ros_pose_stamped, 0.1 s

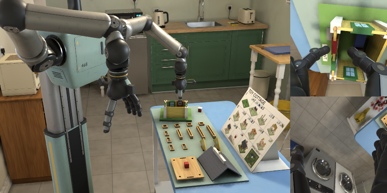R 496 -253 1243, 0 0 -100, 0 100 0, 126, tips 0 -75 145, 23 74 147, 0 74 147, -23 74 147. L 221 657 917, -4 8 -100, 48 -87 -9, 31, tips 0 25 145, 23 -97 134, 0 -24 146, -23 -92 138. Base. Camera 1115 -977 1722, -54 75 -39, 82 57 -3
right_pose: {position: {x: 0.4955, y: -0.2527, z: 1.2426}, orientation: {x: 0.000, y: -1.000, z: 0.000, w: 0.001}}
right_gripper: {position: 0.1261}
right_thumb: {thumb_x: 0.0000, thumb_y: -0.0753, thumb_z: 0.1451}
right_index: {index_x: 0.0230, index_y: 0.0736, index_z: 0.1467}
right_middle: {middle_x: 0.0000, middle_y: 0.0736, middle_z: 0.1467}
right_ring: {ring_x: -0.0230, ring_y: 0.0736, ring_z: 0.1467}
left_pose: {position: {x: 0.2205, y: 0.6568, z: 0.9169}, orientation: {x: -0.967, y: -0.251, z: 0.009, w: 0.044}}
left_gripper: {position: 0.0311}
left_thumb: {thumb_x: 0.0000, thumb_y: 0.0252, thumb_z: 0.1448}
left_index: {index_x: 0.0230, index_y: -0.0968, index_z: 0.1343}
left_middle: {middle_x: 0.0000, middle_y: -0.0236, middle_z: 0.1461}
left_ring: {ring_x: -0.0230, ring_y: -0.0917, ring_z: 0.1378}
base: {forward: 0.0000, left: 0.0000, turn_left: 0.000}

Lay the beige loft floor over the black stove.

right_pose: {position: {x: 0.4959, y: -0.2527, z: 1.2424}, orientation: {x: 0.000, y: -1.000, z: 0.000, w: 0.000}}
left_pose: {position: {x: 0.2433, y: 0.6206, z: 0.9298}, orientation: {x: -0.965, y: -0.259, z: 0.010, w: 0.043}}
left_gripper: {position: 0.0360}
left_thumb: {thumb_x: 0.0000, thumb_y: 0.0278, thumb_z: 0.1447}
left_index: {index_x: 0.0230, index_y: -0.1018, index_z: 0.1302}
left_middle: {middle_x: 0.0000, middle_y: -0.0258, middle_z: 0.1461}
left_ring: {ring_x: -0.0230, ring_y: -0.1017, ring_z: 0.1298}
base: {forward: 0.0001, left: -0.0001, turn_left: 0.000}
